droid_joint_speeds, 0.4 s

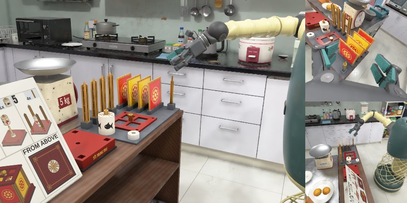R joints 136 79 49 134 69 39 37, 664 -283 210, 71 40 -57, 49 -87 0, 99. Torso joints 537. Base. Camera 208 948 468, 38 -87 -31, -91 -41 1

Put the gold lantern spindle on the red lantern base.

[0.18, 0.53, 0.02, -0.01, 1.09, 0.27, -1.52, 0.33, 0.000, 0.000, 0.000, 0.000]
